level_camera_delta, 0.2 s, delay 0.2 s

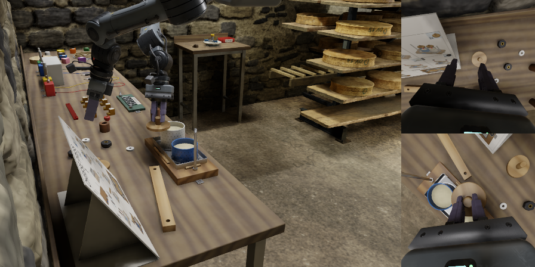R -147 476 1178, -5 94 -35, -99 0 13, 21. L -347 409 1052, -32 95 -5, -15 0 99, 50. Base. Camera 653, 1 41 91, 100 -1 0

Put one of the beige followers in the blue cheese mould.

R587508487500510500479 L500500500 B500500500
